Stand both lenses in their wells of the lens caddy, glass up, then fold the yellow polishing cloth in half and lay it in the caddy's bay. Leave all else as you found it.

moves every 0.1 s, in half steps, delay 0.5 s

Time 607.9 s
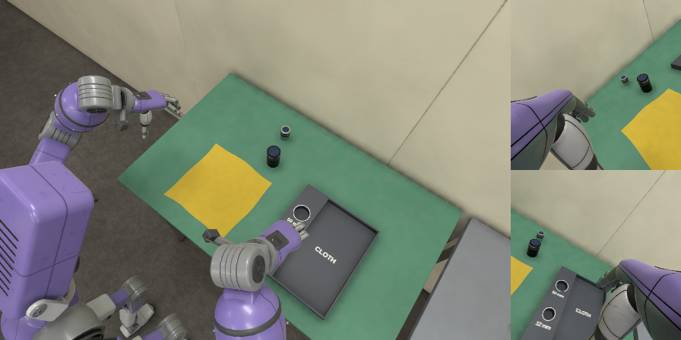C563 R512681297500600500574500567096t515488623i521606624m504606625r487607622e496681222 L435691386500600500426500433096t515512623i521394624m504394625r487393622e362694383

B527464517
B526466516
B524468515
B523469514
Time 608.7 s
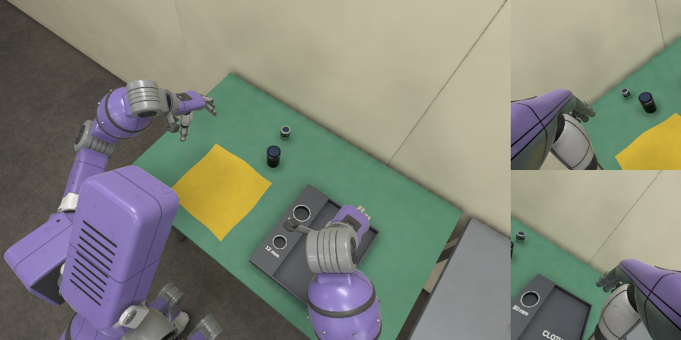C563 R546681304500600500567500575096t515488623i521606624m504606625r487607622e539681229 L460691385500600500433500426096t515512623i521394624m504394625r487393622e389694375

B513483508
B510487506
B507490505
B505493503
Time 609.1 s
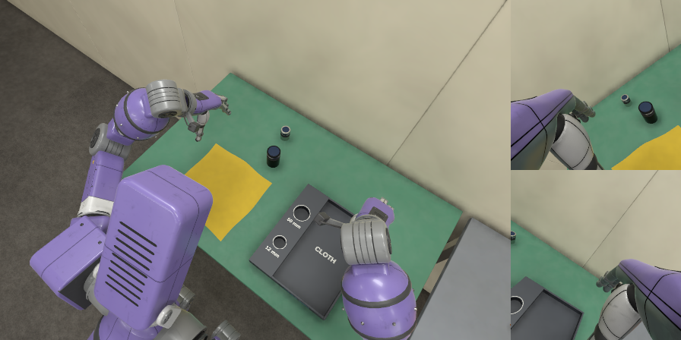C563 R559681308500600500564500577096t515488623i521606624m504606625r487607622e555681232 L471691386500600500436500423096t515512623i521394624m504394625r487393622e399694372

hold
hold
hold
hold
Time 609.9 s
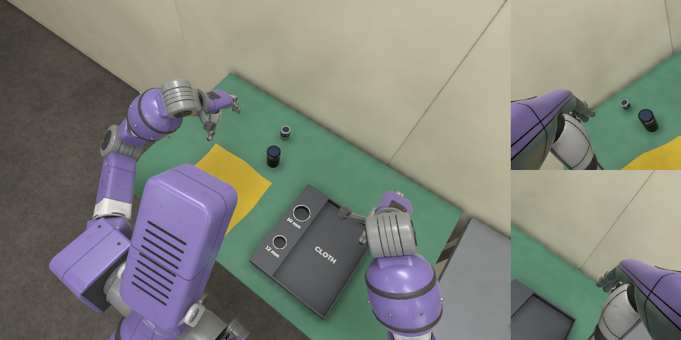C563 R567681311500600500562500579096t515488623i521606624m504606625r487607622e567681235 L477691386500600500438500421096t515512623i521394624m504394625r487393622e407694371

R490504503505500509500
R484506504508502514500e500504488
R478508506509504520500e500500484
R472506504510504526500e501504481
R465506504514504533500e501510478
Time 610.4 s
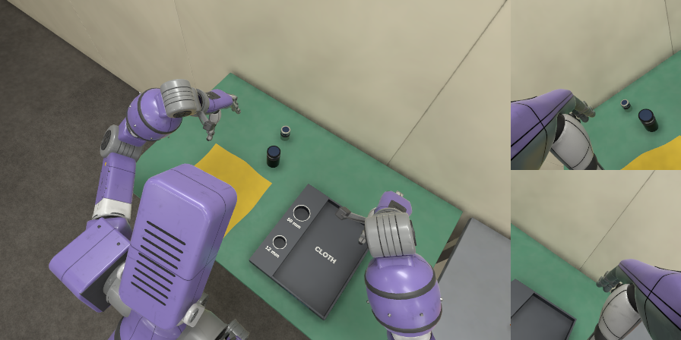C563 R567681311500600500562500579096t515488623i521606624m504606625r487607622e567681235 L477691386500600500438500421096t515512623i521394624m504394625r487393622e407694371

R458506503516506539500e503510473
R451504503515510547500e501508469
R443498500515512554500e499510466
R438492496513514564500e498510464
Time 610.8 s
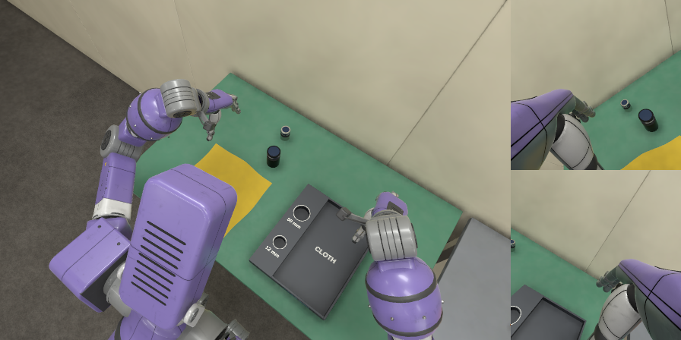C563 R564683312490599505563502578096t515488623i521606624m504606625r487607622e567681233 L477691386500600500438500421096t515512623i521394624m504394625r487393622e407694371

R437484495513516571500e496512461
R435474491509520580500e495512455
R437462487504522588500e493510451
R444452483499524595500e490508450
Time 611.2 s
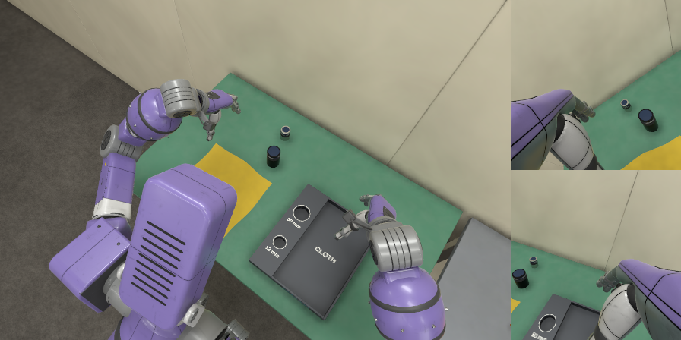C563 R554683313464592517565512576096t515488623i521606624m504606625r487607622e567683228 L477691386500600500438500421096t515512623i521394624m504394625r487393622e407694371

R452442481495526604500e487510450
R466436480488526608500e486508443
R479432480480526615500
R498428480475526622500
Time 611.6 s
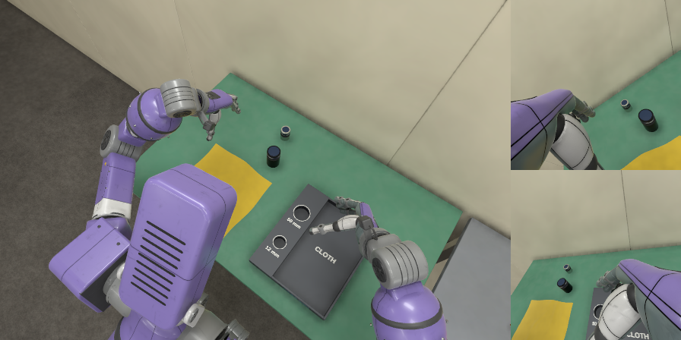C563 R538679313426560532561538570096t515488623i521606624m504606625r487607622e566686220 L477691386500600500438500421096t515512623i521394624m504394625r487393622e407694371

R518432483472524629500
R535438485468522633500
R550442487469520635500
R567446492473516630500
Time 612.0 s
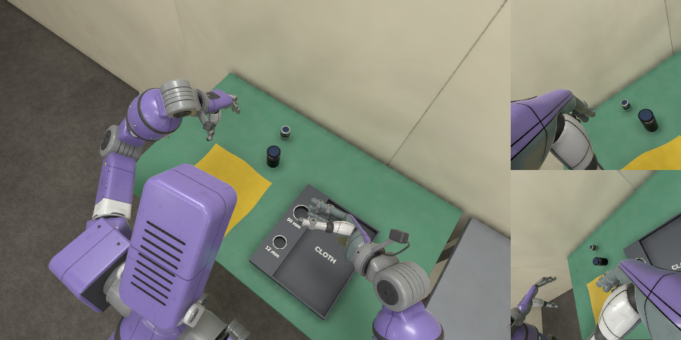C563 R527665310412498547529576558096t515488623i521606624m504606625r487607622e564687209 L477691386500600500438500421096t515512623i521394624m504394625r487393622e407694371

R580456496479514629500
R589466498486514621500
R598474502491518613500
R602486506492518603500
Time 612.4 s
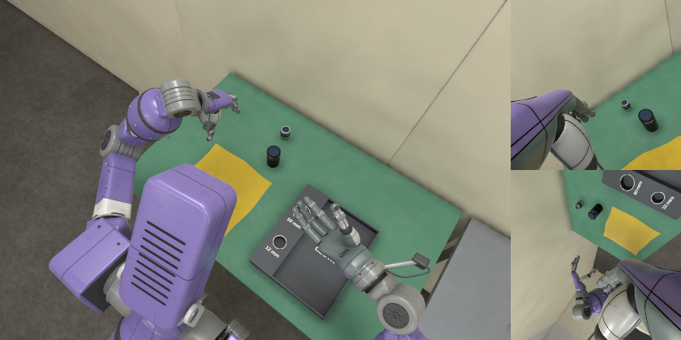C563 R531648307455442568459581542096t515488623i521606624m504606625r487607622e559688197 L477691386500600500438500421096t515512623i521394624m504394625r487393622e407694371

R597504509491518597500
R590524508487516597500
R573544507482514593500
R554560506477510589500
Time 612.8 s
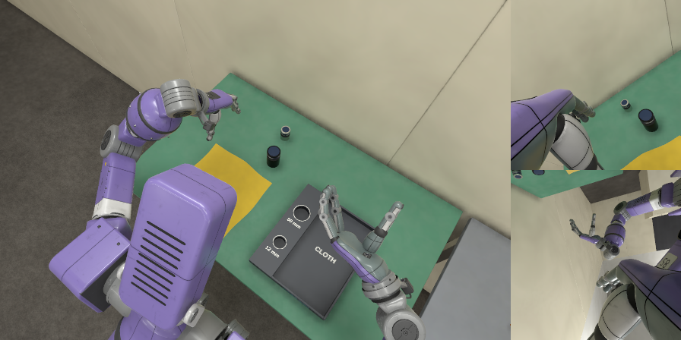C563 R550638306523443579411520541096t515488623i521606624m504606625r487607622e554687190 L477691386500600500438500421096t515512623i521394624m504394625r487393622e407694371

R535576505472506588500
R514584504469502582500
R490584499466498577500
R473582493465496575500
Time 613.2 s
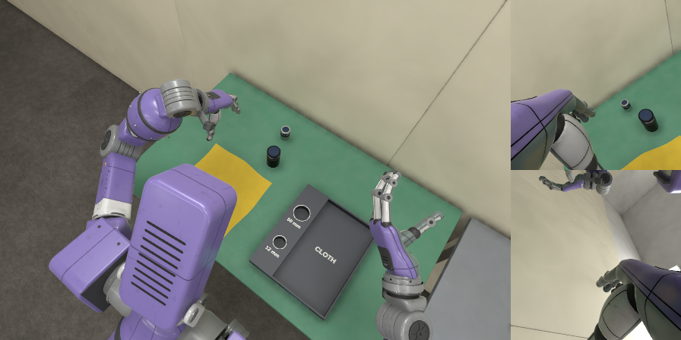C563 R573641307563484576426458553096t515488623i521606624m504606625r487607622e555687190 L477691386500600500438500421096t515512623i521394624m504394625r487393622e407694371

R465580488460494567500
R471578486456494553500
R484570484455496535500e514498524 Le498500501
R492562482456496523500
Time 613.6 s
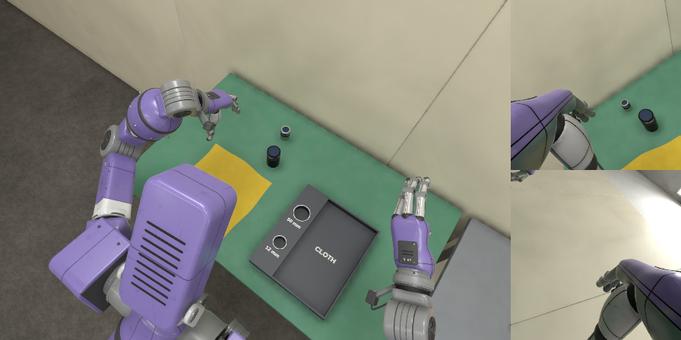C563 R581658308559540570466434567096t515488623i521606624m504606625r487607622e556688192 L477691386500600500438500421096t515512623i521394624m504394625r487393622e407694371

R493550479461494516500
R492546477462492515500
R490538478466492513500
R490534478470492512500
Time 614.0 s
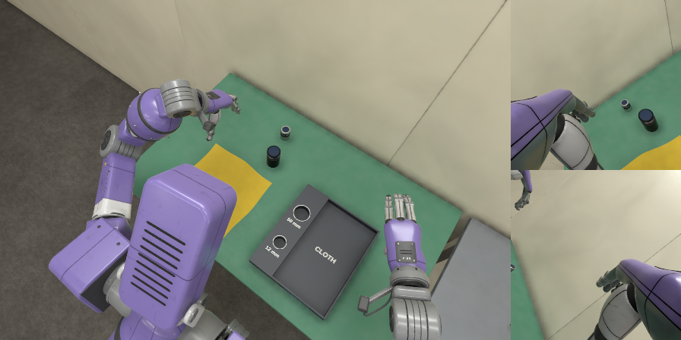C563 R573678305527580554494446584096t515488623i521606624m504606625r487607622e558688195 L477691386500600500438500421096t515512623i521394624m504394625r487393622e407694371

R490526478474492510500
R491520480477492508500e506506519
R490516483481494506500e506508519
R494514485485494506500
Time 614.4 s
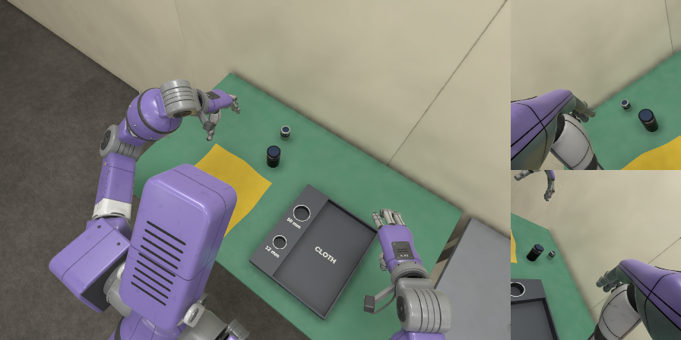C563 R571690300513595528496472596096t515488623i521606624m504606625r487607622e560688200 L477691386500600500438500421096t515512623i521394624m504394625r487393622e407694371

R496508489489496504500
R496504493492498502500
hold
hold
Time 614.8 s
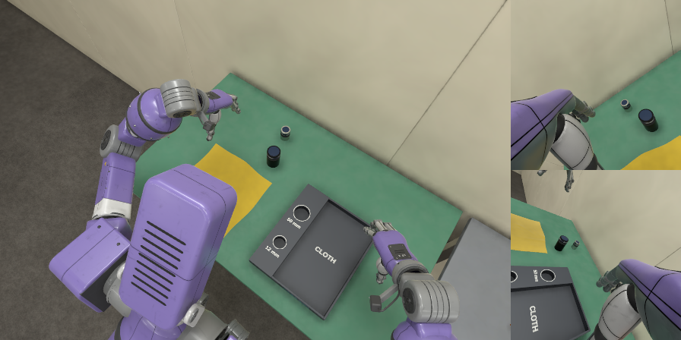C563 R568696295504600509491491599096t515488623i521606624m504606625r487607622e562689204 L477691386500600500438500421096t515512623i521394624m504394625r487393622e407694371

hold
Rt500505501i500495501m500494500r500494500 L516514512500502500500t500495501i500505501m500506500r500506500e496496500
Rt500511501i500489501m500489500r500489500 L534530524500506500500t500489501i500511501m500511500r500511500e496492500
Rt500511501i500488501m500488500r500488500 L552546535502508499500t500489501i500512501m500512500r500512500e500498500
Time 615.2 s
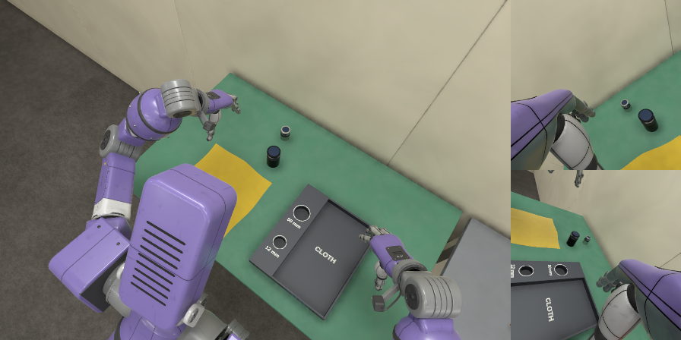C563 R567698292500600500488500599096t515488623i521606624m504606625r487607622e563689206 L477691386500600500438500421096t515512623i521394624m504394625r487393622e407694371

Rt500512500i500488500m500488500r500488500 L564556544502510499500t500488500i500512500m500512500r500512500
Rt500512500i500489500m500488500r500488500 L569564548501512497500t500488500i500511500m500512500r500512500
Rt500505500i500498500m500499500r500494500 L573566551501512497500t500492500i500505500m500507500r500507500
Rt501519499i500491500m500495500r500495500 L575568551503512498500t500489500i500505500r500506500
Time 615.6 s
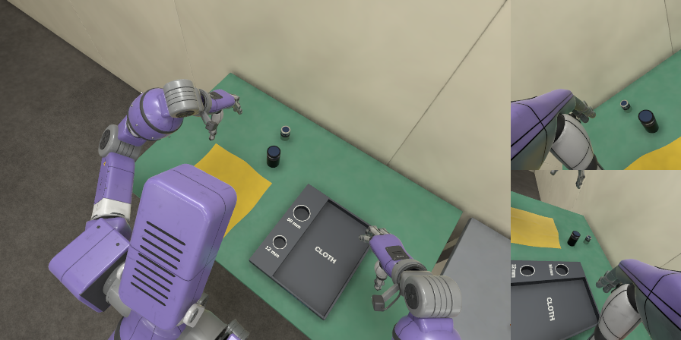C563 R567698292500600500488500599096t515491624i521602625m504603625r488603622e563689207 L479693388500600500437500422096t515509624i521398625m504397625r488397622e407694371

Rt500503500i500497500 L574566550503512498500t500499500i500501500m500502500r500502500
Rt500512499i500492499m500494499 L574568550503512498500t499500500m500501500r500503500
Rt499494500i500501500m500498500 L572566549503512498500t501486498i500508499m500506499r500502500
Ri500502500 L571566547502512499500t500499500i500502500m500502500
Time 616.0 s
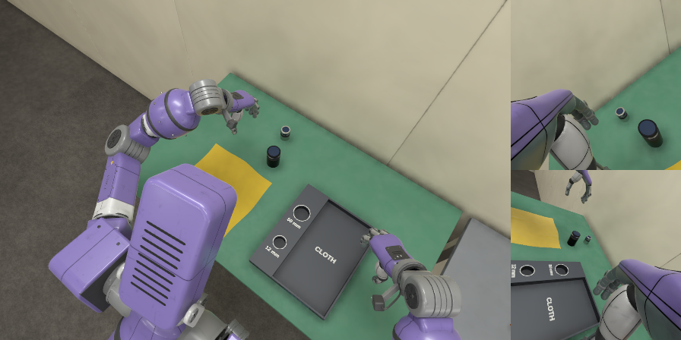C563 R567698292500600500488500599065t515507624i521586626m504587625r488587622e563689207 L493705397501600500431500427065t515493624i521414626m504413625r488413622e411696371

L568562546501512497500t500493500i500504500m500504500
L554548538502508496500t499506500i500498500m500500501
L538536527503506498500t500504500
R500500500 L521518513m500499500
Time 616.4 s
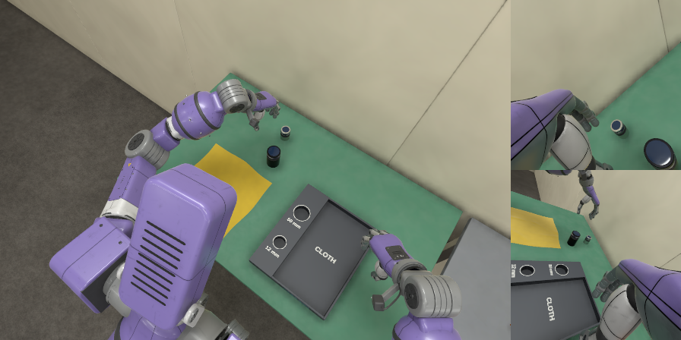C563 R567698292500600500488500599049t515517624i521580625m504583625r488584622e563689207 L509719408501600501425502434058t515489624i521416626m504416625r488417622e423701370

hold
hold
hold
L509522500
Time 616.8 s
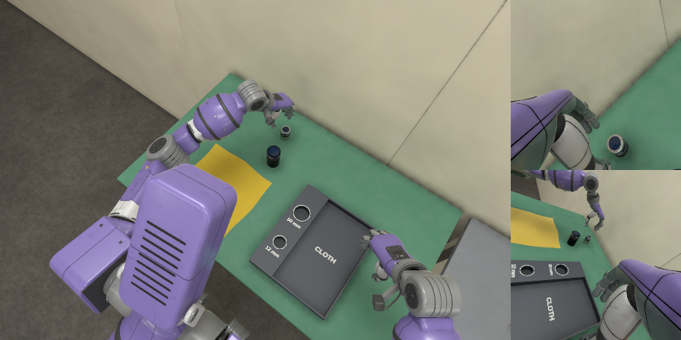C563 R567698292500600500488500599058t515511624i521583625m504583625r488584622e563689207 L522731417502600501420502439050t515484624i521420625m504419626r488418622e437702366

L516542500
L517552497
L511552499
L506550499
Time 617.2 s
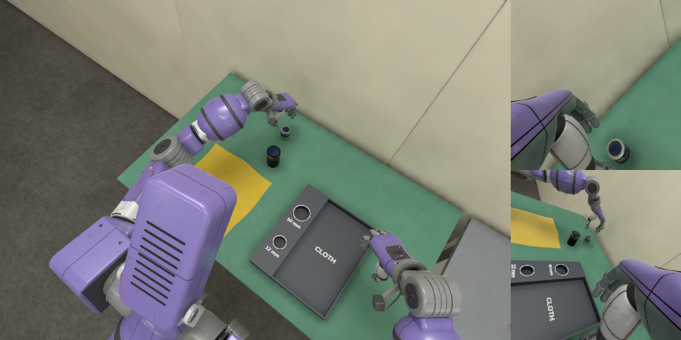C563 R567698292500600500488500599058t515510624i521583625m504583625r488584622e563689207 L523732418502600502420503440054t515487624i521419625m504419625r488418622e441702365

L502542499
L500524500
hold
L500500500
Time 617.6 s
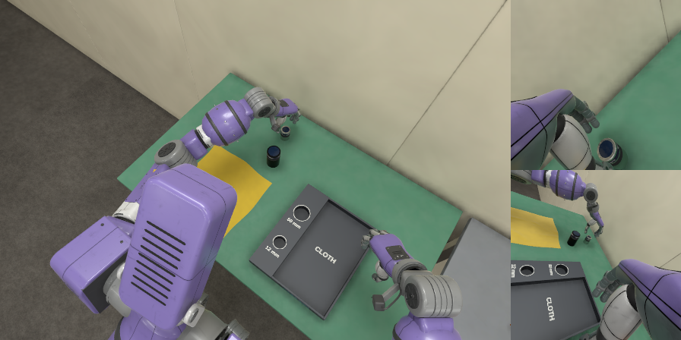C563 R567698292500600500488500599058t515510624i521583625m504583625r488584622e563689207 L526741417502600502420503440054t515487624i521419625m504419625r488418622e443705364

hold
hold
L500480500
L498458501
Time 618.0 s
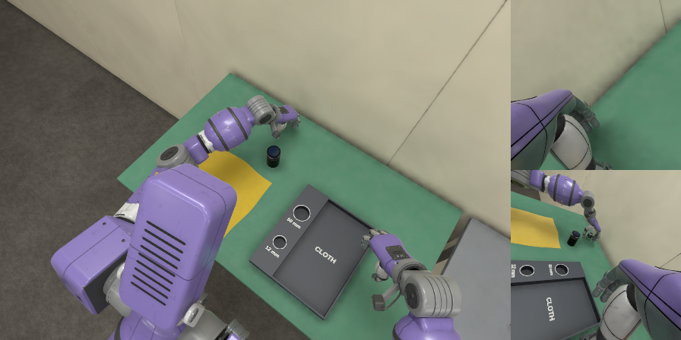C563 R567698292500600500488500599058t515510624i521583625m504583625r488584622e563689207 L527748417502600502420503440054t515487624i521419625m504419625r488418622e443709363

L499442503501500497500
L498442508501496497500
L493458532502486496500
L488480555506476494500
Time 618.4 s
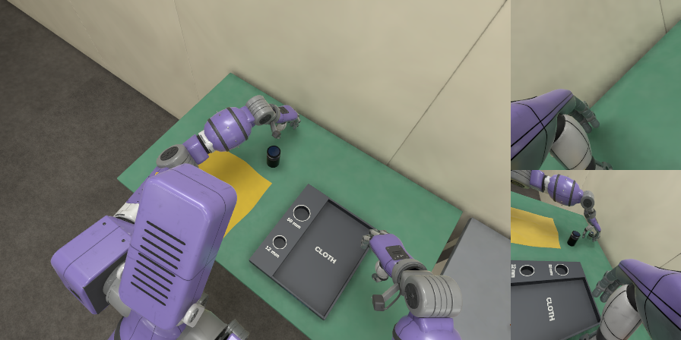C563 R567698292500600500488500599058t515510624i521583625m504583625r488584622e563689207 L527748417502600502420503440054t515487624i521419625m504419625r488418622e443709363

L485498566509472492500
L485502566508472491500
L488518548508480493500
L494532526505488497500
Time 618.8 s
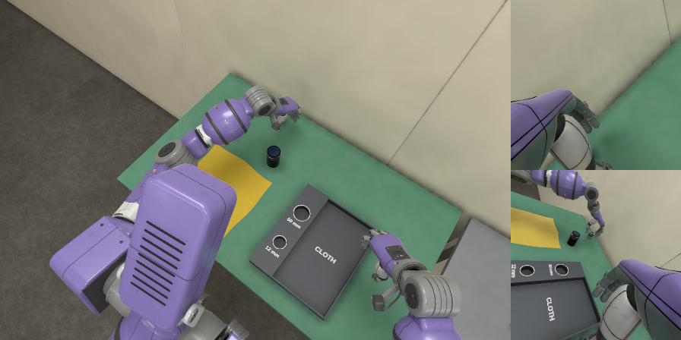C563 R567698292500600500488500599058t515510624i521583625m504583625r488584622e563689207 L526736419504600503422505438054t515487624i521419625m504419625r488418622e443705364

L497542511
L500544504
L501542502
L502536499
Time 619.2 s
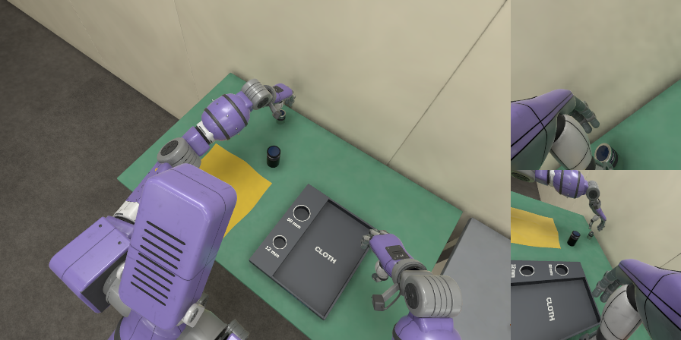C563 R567698292500600500488500599058t515510624i521583625m504583625r488584622e563689207 L523735433509599509436512425054t515487624i521419625m504419625r488418622e446701363

L499522498
hold
hold
hold
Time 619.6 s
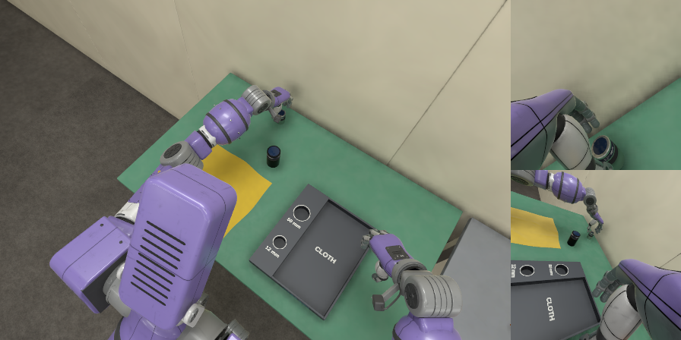C563 R567698292500600500488500599058t515510624i521583625m504583625r488584622e563689207 L523744435509599511438514423054t515487624i521419625m504419625r488418622e447704362

Lt500494500i500506500m500506500r500506500
Lt500488500i500511500m500511500r500511500
Lt500488500i500512500m500512500r500512500
Lt500489500i500512500m500512500r500512500
Lt500498500i500502500m500501500r500506500
Lt501488496i500506498m500502498
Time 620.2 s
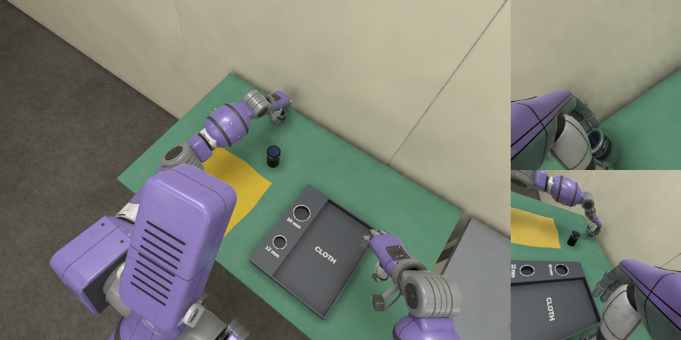C563 R567698292500600500488500599058t515510624i521583625m504583625r488584622e563689207 L523748435509599511438514423054t515487624i521419625m504419625r488418622e447706362

Lt502474491i499512496m500505497
Lt503468487i499518494m500509496
L502486499t503471489
L502464499t503470488i499521493m501512496r500503500
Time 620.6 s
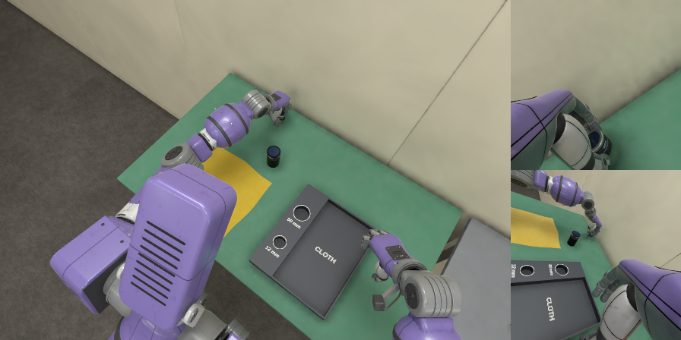C563 R567698292500600500488500599058t515510624i521583625m504583625r488584622e563689207 L523748435509599511438514423030t515476625i521431626m504431626r488431622e447706362

L501442502t503471489
L500428500
L499422494t503470488e490462510
L498422485500502500500
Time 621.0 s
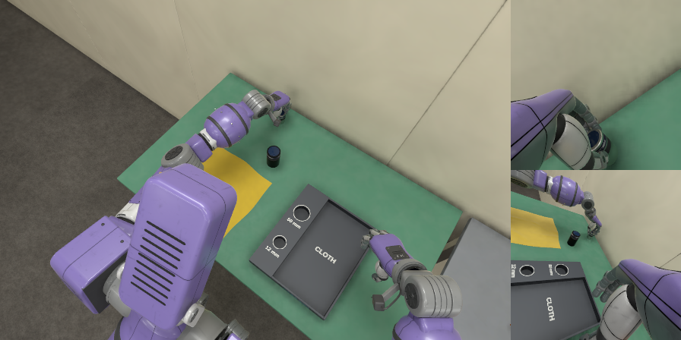C563 R567698292500600500488500599058t515510624i521583625m504583625r488584622e563689207 L523748435509599511438514423026t515472623i521431625m504430625r488434622e447706362

L499438462500504500500
R500500500 L500464427499510498500
L495490402498512501500
L494498393498514501500
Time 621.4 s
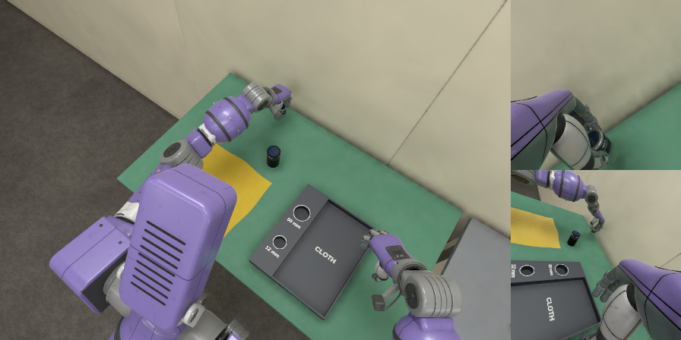C563 R567698292500600500488500599058t515510624i521583625m504583625r488584622e563689207 L523737435509599511438514423026t515472624i520431625m504431625r488437622e447702363

L495502390498514501500t503471489i500520494m501511497
L495502390498514501500e461520504
L497502389498514501500
L498502388498514501500
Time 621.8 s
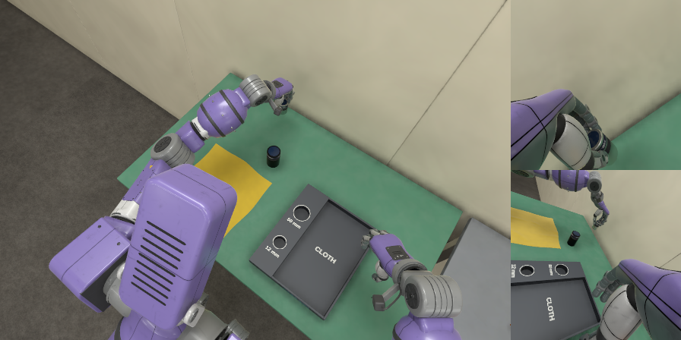C563 R567698292500600500488500599058t515510624i521583625m504583625r488584622e563689207 L523724426510599511435515425026t515472623i520431625m504431625r488437622e440700366

L497504389498516501500t503473490i499518494
L496502392498516501500t503474491i499517495
L497502389497514499500m500510497
L498500391497514499500t503475491e508506498
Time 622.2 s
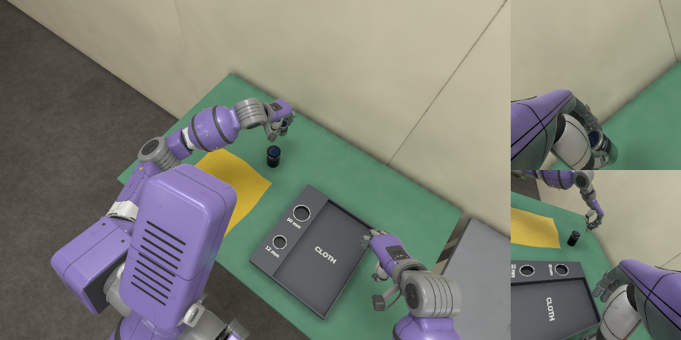C563 R567698292500600500488500599058t515510624i521583625m504583625r488584622e563689207 L521724403511599510428515432026t515472624i522432625m504431625r488437622e429707368

L497502389498514501500e512504498
L496502387498514501500
L498500391498514501500t503476492i498516495
L499502390498514501500
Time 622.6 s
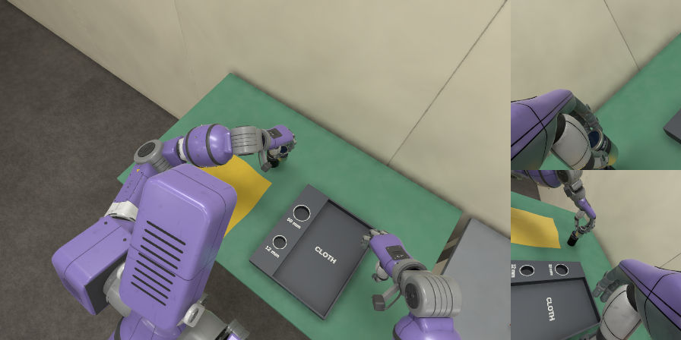C563 R567698292500600500488500599058t515510624i521583625m504583625r488584622e563689207 L520724379511599509421515440026t515472624i522432625m504431625r488437622e426711367

L497502386498516501500
L497500389498516501500
L497506398499514503500e552502482
L498520407501512502500e546506480
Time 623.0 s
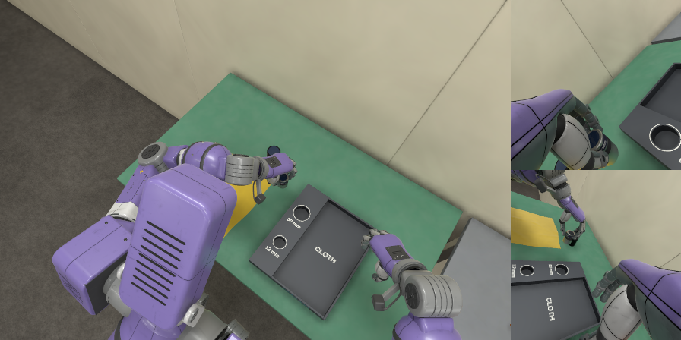C563 R567698292500600500488500599058t515510624i521583625m504583625r488584622e563689207 L519725355513599508416515448026t515473624i522432625m504431625r488437622e429712366

L498534436500508500500
L499544466
L499548487498502501500
L499546498
